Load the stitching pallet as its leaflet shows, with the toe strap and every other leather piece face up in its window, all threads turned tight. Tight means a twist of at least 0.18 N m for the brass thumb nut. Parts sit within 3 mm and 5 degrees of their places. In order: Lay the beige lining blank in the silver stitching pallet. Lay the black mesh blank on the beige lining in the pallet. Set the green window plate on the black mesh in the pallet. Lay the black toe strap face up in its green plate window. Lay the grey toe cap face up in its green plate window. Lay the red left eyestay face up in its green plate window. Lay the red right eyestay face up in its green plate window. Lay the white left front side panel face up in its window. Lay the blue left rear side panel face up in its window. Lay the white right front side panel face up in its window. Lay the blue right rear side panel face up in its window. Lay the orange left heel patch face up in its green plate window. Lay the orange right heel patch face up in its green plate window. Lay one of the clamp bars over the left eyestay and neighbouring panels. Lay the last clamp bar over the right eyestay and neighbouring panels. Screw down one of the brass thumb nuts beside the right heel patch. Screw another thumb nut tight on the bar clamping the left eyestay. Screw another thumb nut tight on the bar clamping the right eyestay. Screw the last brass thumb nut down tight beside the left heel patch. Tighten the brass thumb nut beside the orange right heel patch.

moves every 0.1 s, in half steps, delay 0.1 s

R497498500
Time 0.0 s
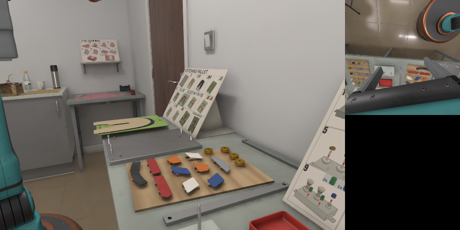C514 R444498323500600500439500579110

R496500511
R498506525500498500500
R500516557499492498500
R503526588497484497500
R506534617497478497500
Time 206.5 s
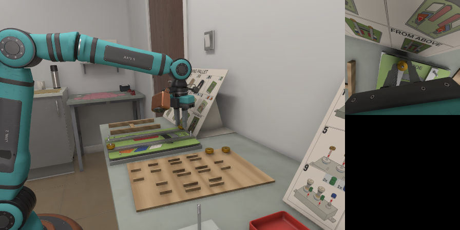C514 R506568472500600500569500427026

hold
hold
hold
hold
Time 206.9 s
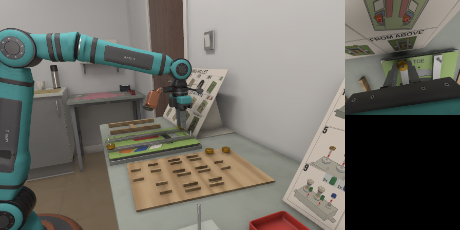C514 R506568472500600500542500409026

R497496500500456500510
R497496500500410500506
R497498500500374500500
R497498503500362500500
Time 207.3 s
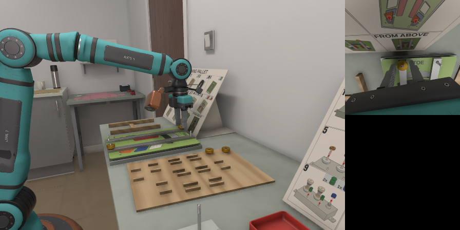C514 R506568472500600500558500419035

R497498503500358500500
R497498503500358500500
R497498500500358500500
R497496500500358500500
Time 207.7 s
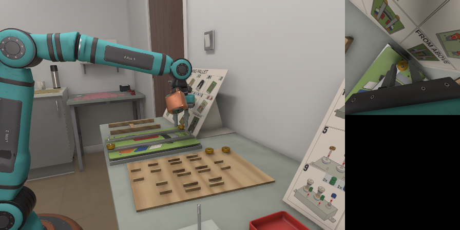C514 R506568472500600500599500484032

R497496500502358499500
R497496500502366499500
R497498500500404497500
R497498500500446497500
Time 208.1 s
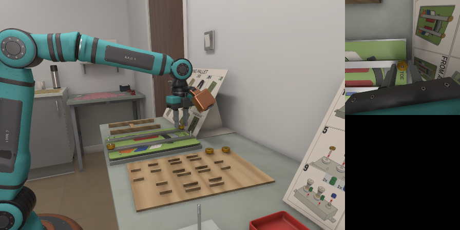C514 R506568472499600500580501560032

hold
hold
R497496500500500500500
hold
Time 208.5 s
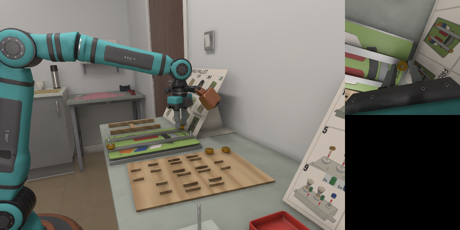C514 R506568472500600500564500577032

hold
R498498501500546500489
R498498501500590500500
R498498501500626500500
R498498501500638500500
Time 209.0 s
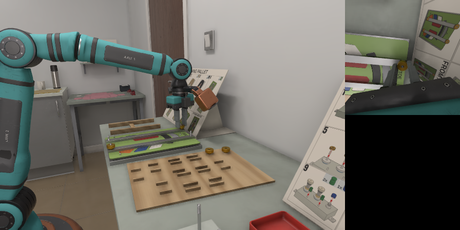C514 R506568472500600500583500556026

R498498501500642500500
R498498501500642500500
R497498500500642500500
R497498500500642500500
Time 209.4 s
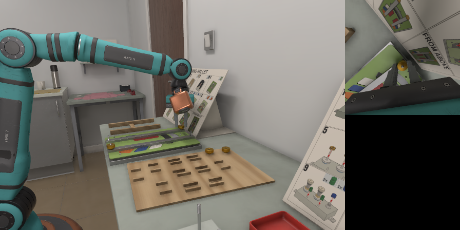C514 R506568472500600500598500479026

R497498500500642500500
R497496500500634500500
R497496500501598502500
hold
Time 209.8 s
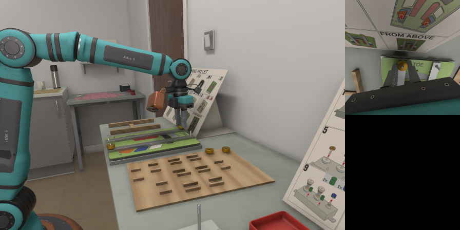C514 R506568472501600500554499416026

hold
R497496500500506500500
hold
hold
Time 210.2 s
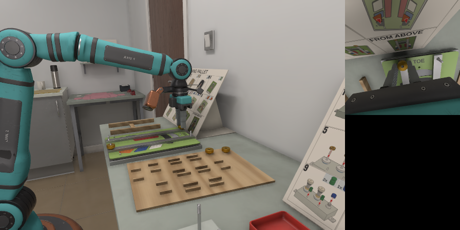C514 R506568472500600500541500409026

hold
R497496500500456500510
R497496500500410500506
R498498501500374500500
R498498501500362500500
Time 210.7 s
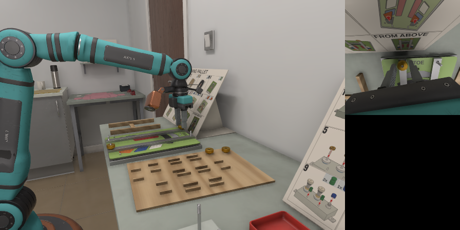C514 R506568472500600501558500418032

R498498501499358498500
R497496500499358498500
R496496501499358498500
R496498501500358500500
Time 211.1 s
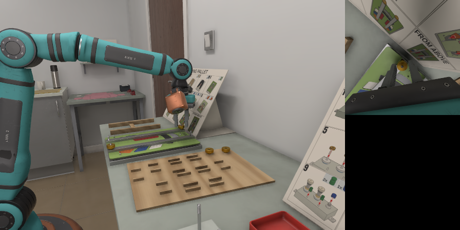C514 R506568472500600500599500484032

R497498500502358499500
R497498500502366499500
R497496500502404499500
R497496500499446498500
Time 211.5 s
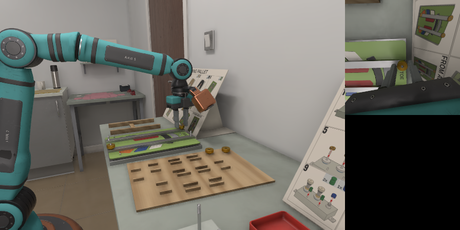C514 R506568472499600500580500560032

hold
hold
hold
hold
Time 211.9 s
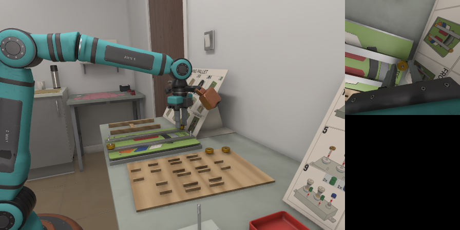C514 R506568472500600500564501577032

R497498500502546499489
R497498500502590499500
R498498501502626499500
R498498501500638500500
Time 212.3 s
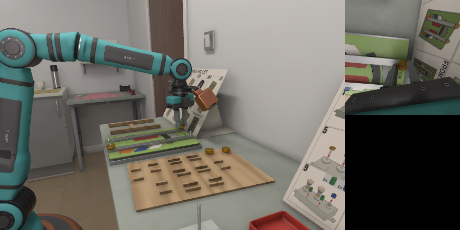C514 R506568472500600500583500556026

R498498501500642500500
R498498501500642500500
R498498501500642500500
R498498501500642500500
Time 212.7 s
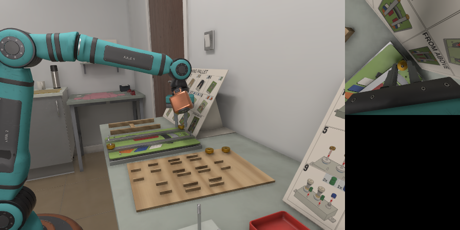C514 R506568472500600500598500479026

R498498501500642500500
R498498501500634500500
R498498501501596502500
R498498501501554502500
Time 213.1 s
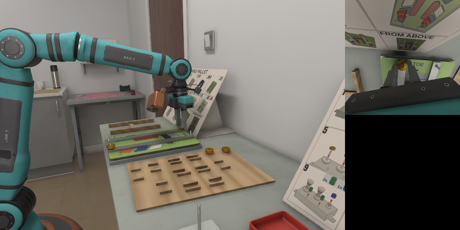C514 R506568472500600500554499416026

hold
hold
hold
hold
